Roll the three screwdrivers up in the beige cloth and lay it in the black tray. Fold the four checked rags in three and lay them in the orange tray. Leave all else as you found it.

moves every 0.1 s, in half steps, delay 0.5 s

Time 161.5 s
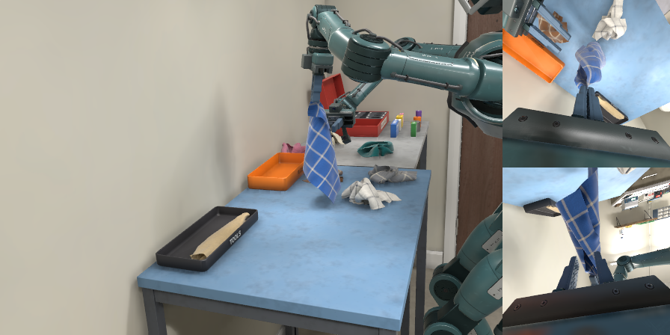C516 R549573600457511410590500457030e630528676 L540551579487599505511507401002e557518505

hold
hold
hold
hold
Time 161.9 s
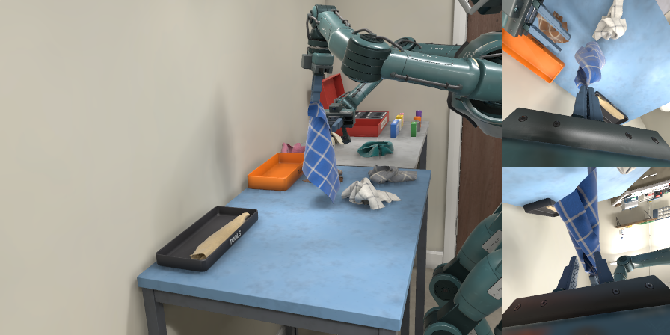C516 R549573600457511410590500457030e630528676 L540551579487599505511507401002e557518505

hold
hold
hold
hold
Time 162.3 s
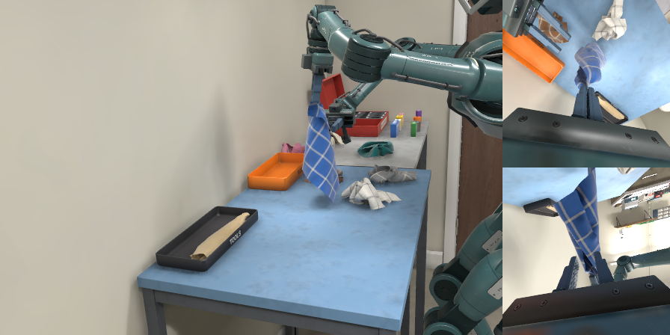C516 R549573600457511410590500457030e630528676 L540551579487599505511507401002e557518505

L500496500
L501476502
L501454502500502500500e511462501
L502436499e517446505
L502426499e521442506
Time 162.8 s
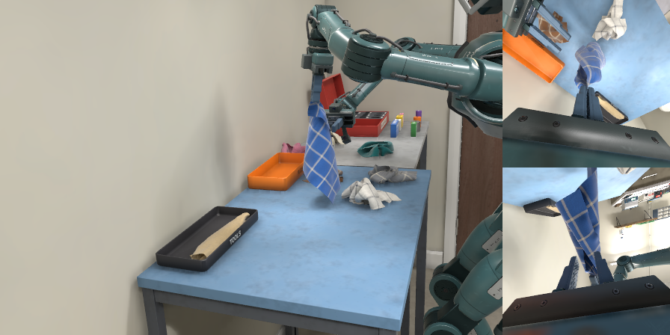C516 R549573600457511410590500457030e630528676 L540551579487599505511507401002e557518505

L502420499e526436510
L500418500e530434512
L500422500e530440514
L502430499e530448514
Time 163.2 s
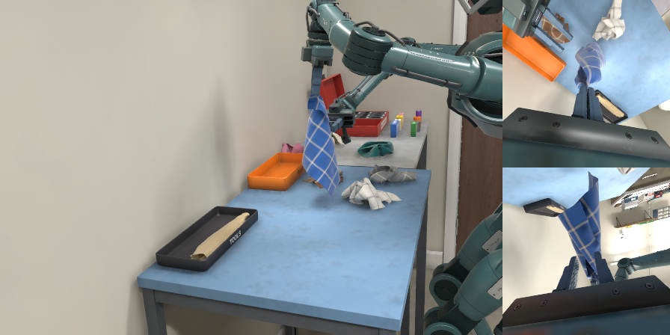C516 R549573600457511410590500457030e630528676 L540545579487599505511507401002e558515506

L502444499e524460514
L500456500e519470510
L500476500e512482506
L500492500
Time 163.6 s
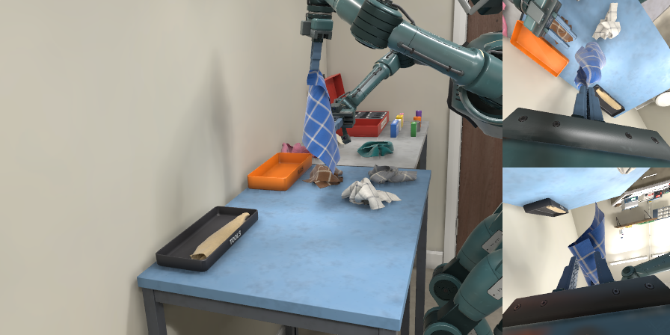C516 R549573600457511410590500457030e630528676 L540527579487599505511507401002e564501507

hold
hold
hold
hold
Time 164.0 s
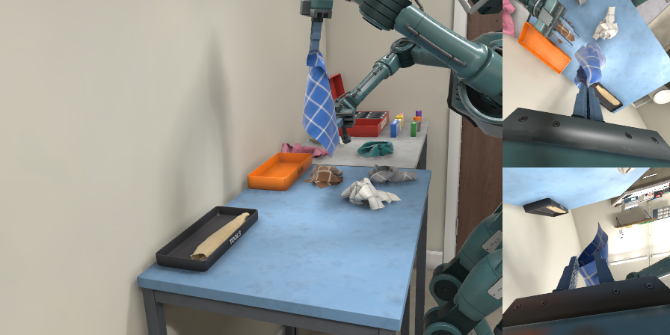C516 R549573600457511410590500457030e630528676 L540516579487599505511507401002e569492510

hold
R506496485491504505500 L503490497
R512492470485508510500 L507478497e513484500
R514490460482510512500 L510470497e517478502
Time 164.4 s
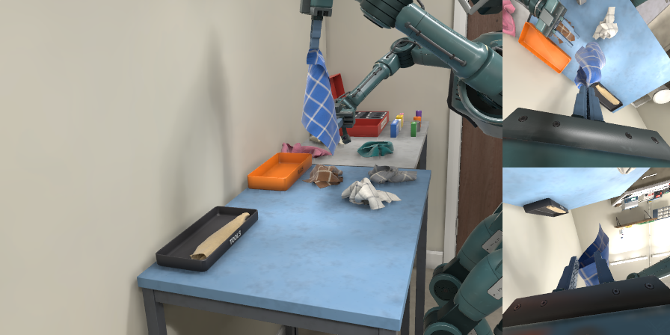C516 R549573600457511410590500457030e630528676 L540516579487599505511507401002e570491511

R515486455480510511500 L512466496e520476502
R518488449480510511500 L513464494e523472502
R520488448482510512500 L513460494e523474502
R520488448482510512500 L513460494e522476505
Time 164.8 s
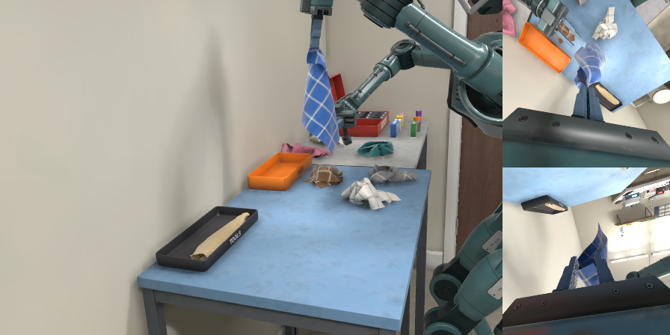C516 R550573597456506411590500455030e631530677 L540515579487599505511507401002e570491511

R520488448479508512500 L513462494e525474505
R519488454479508512500 L513466494e522480505
R517488461480510511503 L511468494e515486506
R513490469480510511500 L507474497e511492507
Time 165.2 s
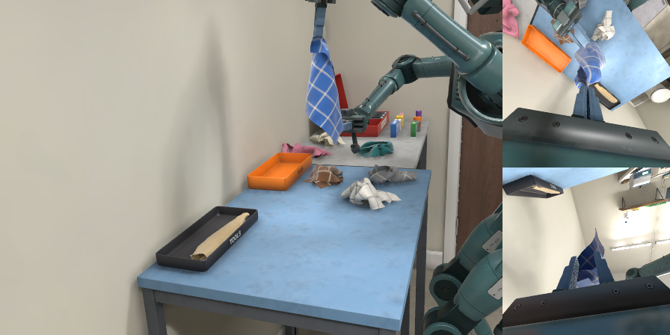C516 R553571587449490414586501449030e633543678 L543507578487599505511507401002e574486511

R510492477483510511500 L506482498e507494505
R506496488489506506500 L504490499e504496502
R502498496 Le503498500
R500500500498500501500
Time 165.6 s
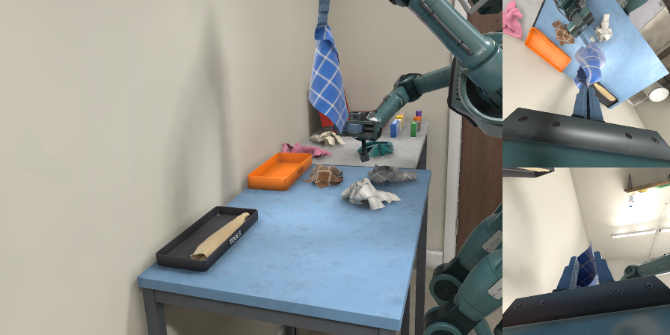C516 R557568577446473420582501443030e634559675 L546499576487599505511507401002e579481512

hold
R500500500
hold
hold
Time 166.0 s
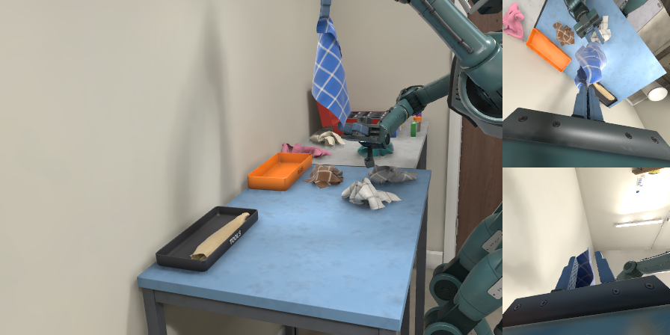C516 R559567573443463426579500439033e635570671 L547496576487599505511507401002e580479513

R486492483
R474484467
R469478458
R471482461
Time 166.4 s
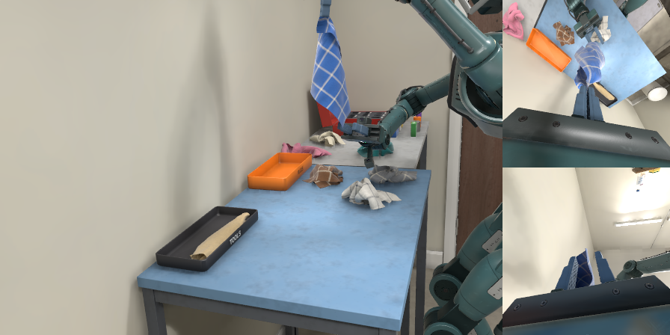C516 R559567573444462427579500439033e635571671 L547496576487599505511507401002e581479514

R481488477 L500500500
hold
hold
R500500500500500500467
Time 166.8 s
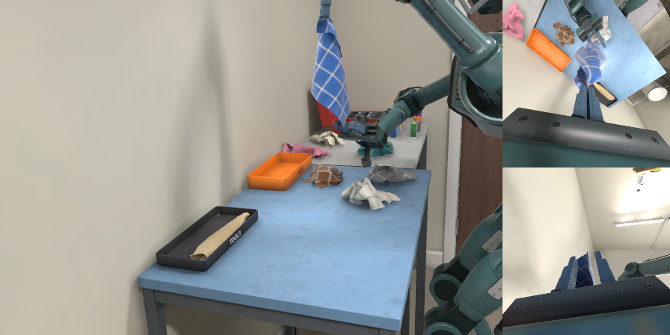C516 R556565569444462427579500439033e632571668 L547496576487599505511506401002e581479514

R500500500
hold
hold
hold
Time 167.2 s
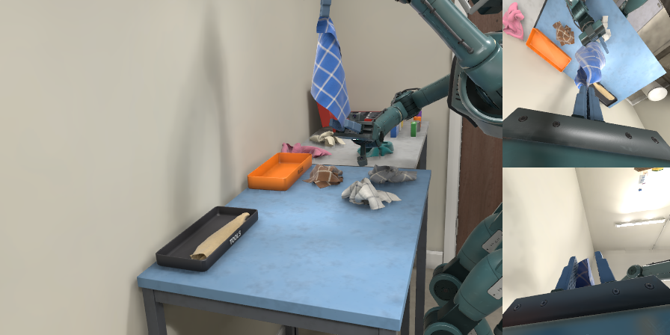C516 R552563564444462427579500439033e628572663 L547496576487599505511507401002e581479513

hold
hold
hold
R499490508512498493500 L488506476501492492500e501500486
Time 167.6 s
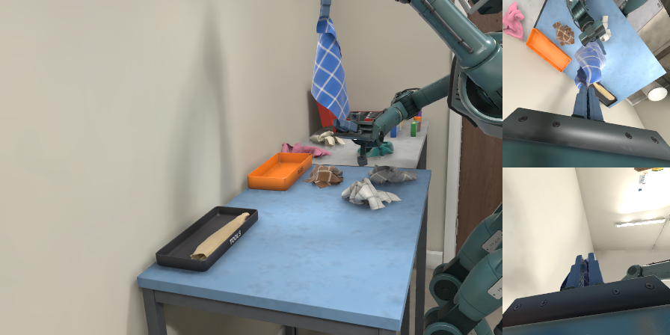C516 R552563564444462427579500439005e628572663 L547496576487599505511507401002e580479513

R500480518523496484500 L477512449500484482500e497504474
R500472526529494482500 L467516431501480479500e488512466
R501470530529492482500 L464520427501480479500e487512464
R501468530526492481500 L464522427501480479500e496506467
R499468527526494481500 L467522431501480479500e503498475
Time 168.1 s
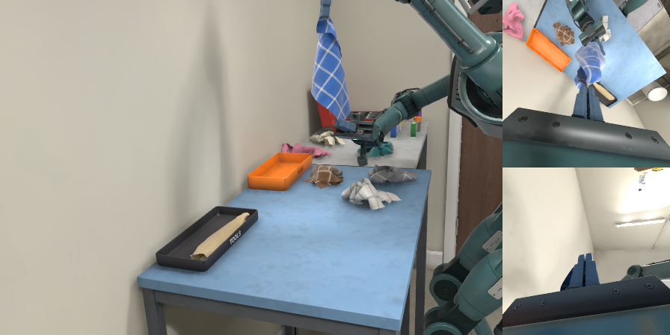C516 R552563564443463426579500439002e628572663 L547496576488599505511506401002e580479513

R495468519527494483500 L473524442500480482500e501502479
R494468515529494482500 L478526454503482482500e494510477
R492466512529494482500 L481532461507482484500e485522469
R492464512530494483500 L482538465509480485500e483526460
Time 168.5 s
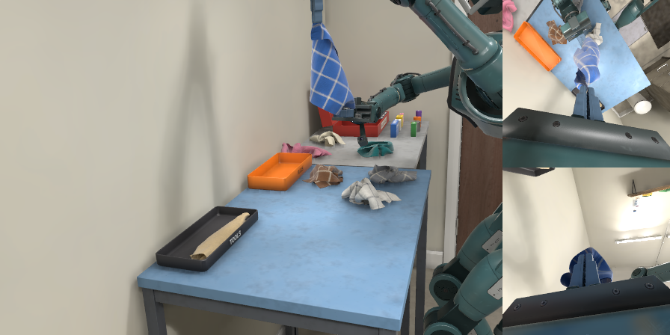C516 R552556571443487419582501443002e630559672 L540500561503600505527504404002e579481507

R490462513530494483500 L485544469510480487500e485528456
R489460514530496483500 L484546471510482487500e487528459
R489460514530496483500e526382399 L486548473510482487500e487532459
R490458513530494483500e524412406 L488550476509480485500e486536457
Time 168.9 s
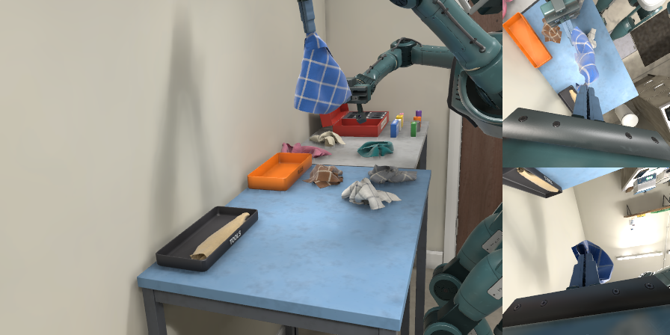C516 R551549575446510416584500446002e629528675 L534505549516598508540501409002e578482501

R490462513530494483500e519434412 L488550479509480485500
R492466512527496483500e513452420 L489546480511482486500
R493470511527496483500e507468430 L489542483511482486500e488542463
R495472509530494483500e499480439 L491536486510480487500
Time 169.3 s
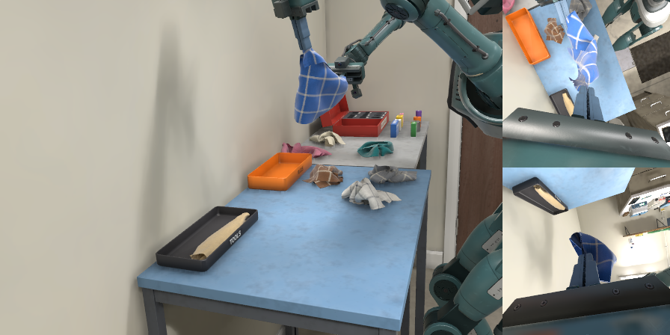C516 R549541577452534419586502450002e632491658 L531515543524595518553503415002e575488492

R495478509530494483500e492492449 L493530488509480485500
R498484510526496484500e488498460 L495522491510482487500
R499494506515498490500e491502479 L497512497506490492500
hold
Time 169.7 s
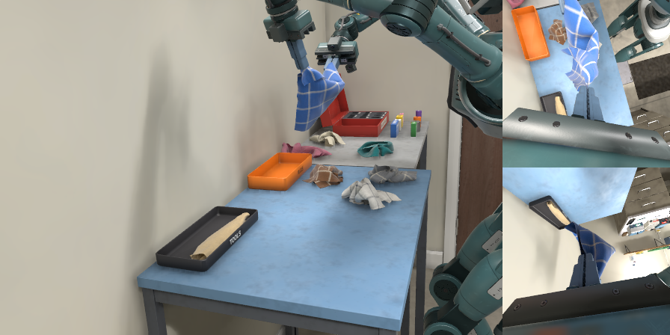C516 R547533580461556427588501453002e636476639 L528525538531590529565502424002e573495484

hold
hold
hold
hold
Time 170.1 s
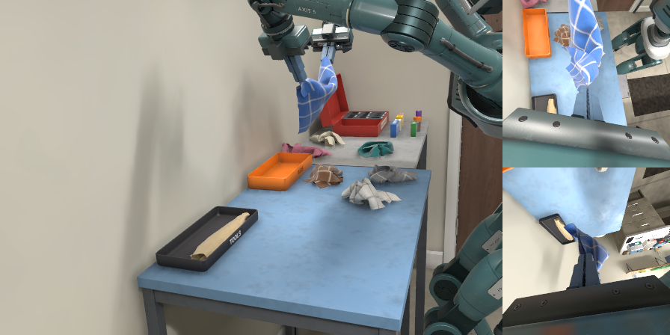C516 R547528582471574439590500457002e635473628 L527531536535585540575501434002e571502478

hold
hold
hold
hold
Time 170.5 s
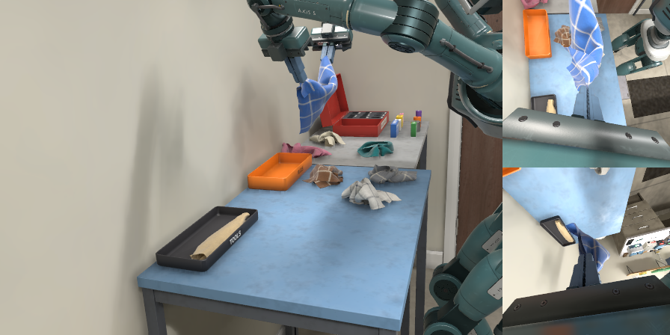C516 R547529582471574440590500457002e635473627 L527531536535585540575500434002e571503477

L500500500500498500530
hold
hold
hold
hold
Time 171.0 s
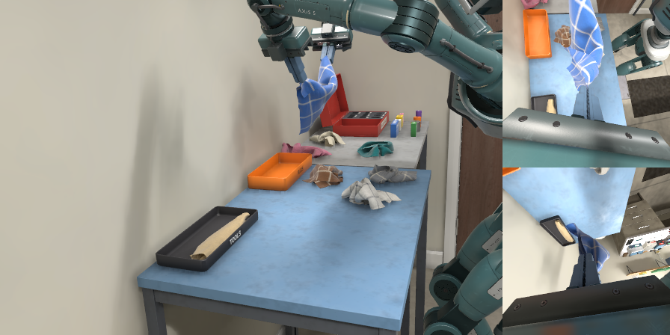C516 R547529582471574440590500457002e635473627 L527531536535585540575500434002e571502477

hold
hold
hold
hold
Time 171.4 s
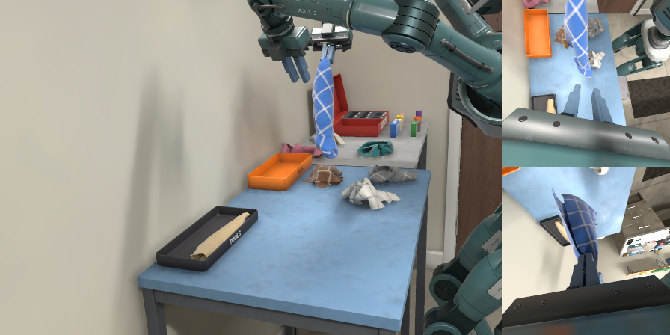C516 R547529582471574440590500457002e635473628 L527531536535585540575500434026e571503477

R505498506509488498500e491506502 L501506502506498495500e495516491
R509494514517478496500e483512504 L504514502511494491500e495530481
R508494519522474495500e478518508 L503520500512490490500
R508492522522474495500e478518508 L504520502514490489500
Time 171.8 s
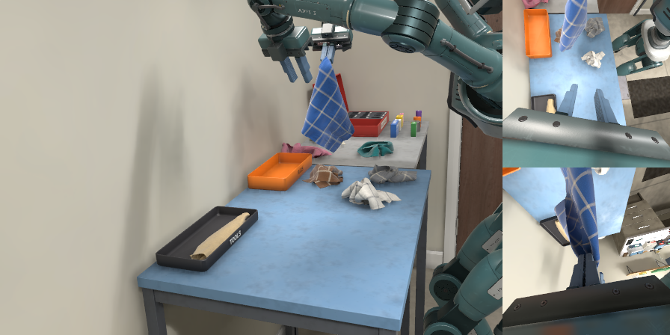C516 R547529582471574440590500457002e635473628 L527531536535585540575500434032e571503477

R510490525520474496500e477518506 L507522502514492489500
R510490525519472495500e477520503 L507526502512492490500
R509492524519472495500e476522502 L506528501514490491500
R508492522520474496500e477520498 L507526502515490490500e504534473
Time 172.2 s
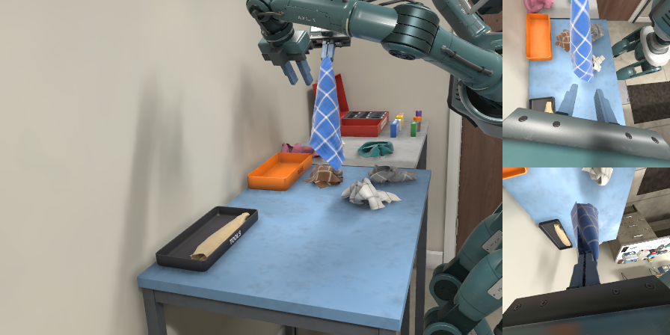C516 R548528584478580444594502466002e633474628 L528533536537581546577500437032e571506475

R509492521520474496500e478520495 L507526502514492489500e504540476
R508494519520474496500e478520492 L507526502512492490500
R507496518518474500500e483516495 L507526505514490491500
R507496515517472505500e491510502 L510528510515490493500
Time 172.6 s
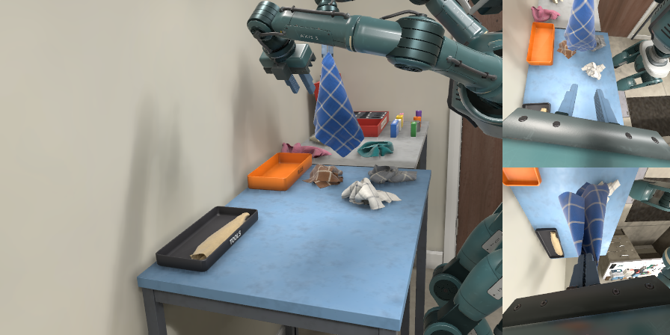C516 R550526589491588453599502486002e629478629 L529538537539573556582500442032e572511470

R506496513513470507500e495506504 L514532514518492493500
R506496513515470509500e498502504 L515532519518492493500e511538476
R506498513515472509500 L516534523515490493500
R507498512513472507500 L520536528515490493500
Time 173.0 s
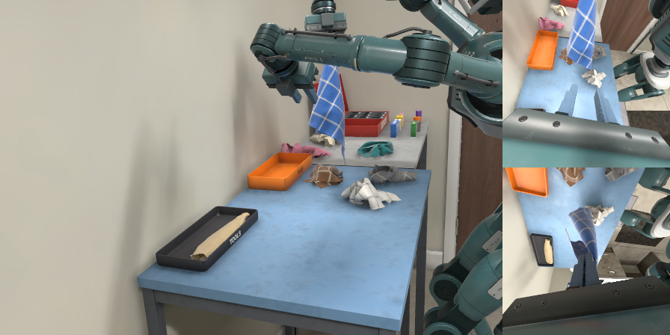C516 R552524593501594466600501505002e624483629 L530544537540564566585500448032e573518465

R507496512515472506500 L522536531516492495500
R506496511516470507500 L521536532518492493500
R506496511515470509500 L521536532516490492500e510528487
R504496512513472507500 L522534534515490493500e507532489
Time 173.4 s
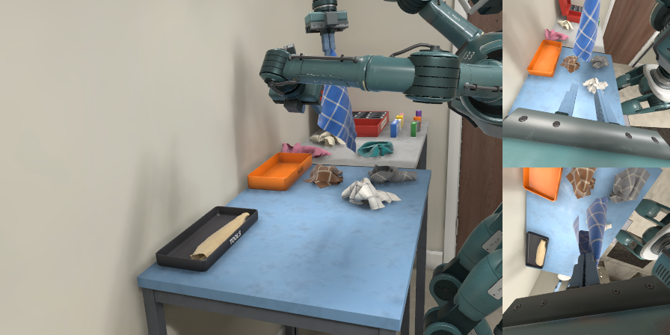C516 R553524596502598478596504526002e623484629 L533551541539553575589501454032e575524459

R504496512513472507500 L521532532515492493500e507532489
R505498509516470507500 L520530530518492493500e505526491
R503498507515470509500 L519526526518490493500e509534492
R502498506513472507500 L516520526515490493500e511546494
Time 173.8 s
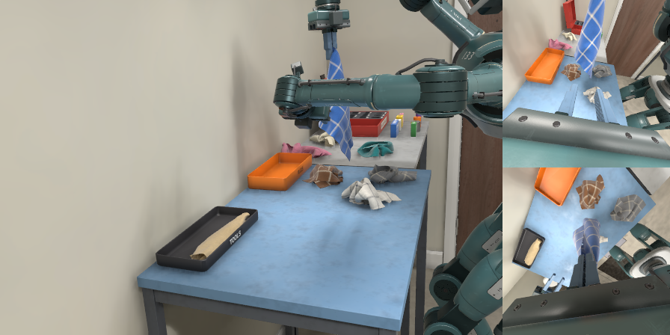C516 R554523599500599489589505546002e624483628 L538558547536542584592502460032e578530456

R501498507513472507500 L511518520515492493500e512548493
R501498507513474507500 L509514514515492493500e512546496
R500500503508482504500 L505508506509494495500e509532498
L501502502
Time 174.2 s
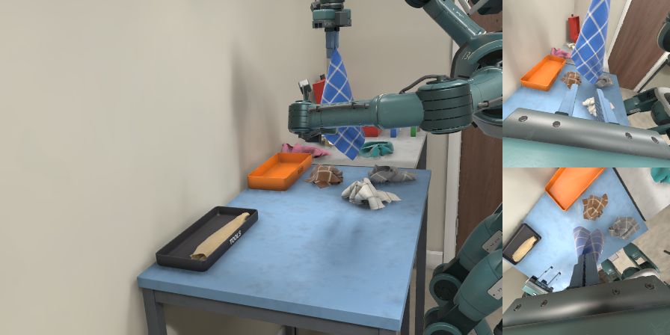C516 R555523601496600500576503564002e626480628 L542565554532529590594501467032e579536454

hold
hold
hold
hold
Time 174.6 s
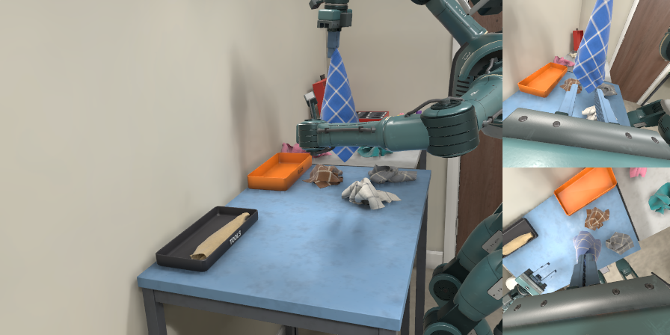C516 R556522602489599508562500578002e629478628 L545568558527518595596499473032e582546453

hold
hold
hold
hold
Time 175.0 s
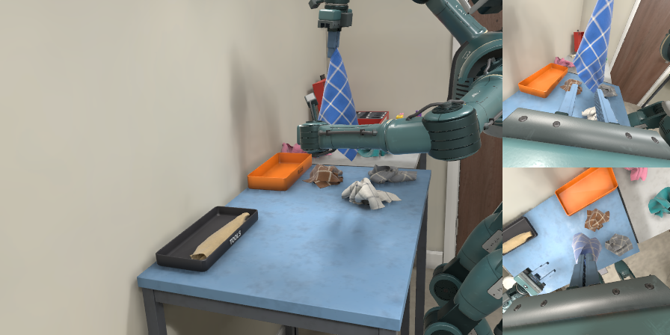C516 R555522602489599509561500579002e629477628 L545568558526518595596499473032e582548452

hold
hold
hold
hold
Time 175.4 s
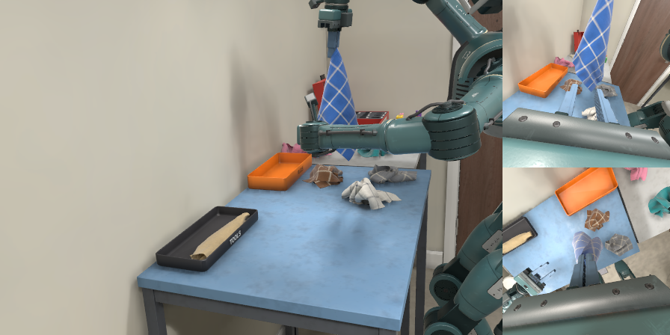C516 R555522602489599509562500579002e629478628 L545568558526518595596499473032e582548452

hold
hold
hold
hold
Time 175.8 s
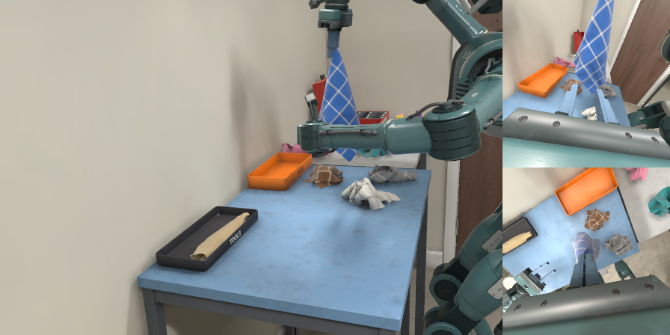C516 R555522602489599509562500579002e629478628 L545568558526518595596499473032e582548452

hold
hold
hold
hold
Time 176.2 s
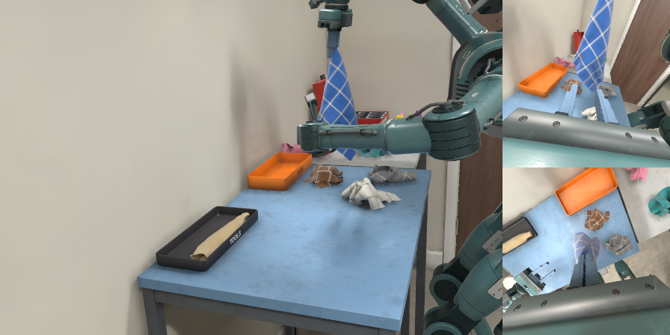C516 R555522602489599509562500579002e629478628 L545568558526518595596499473032e582548452

R498500501502490509500
R497500503505478516500
R497500503506474521500
R494500502506474521500
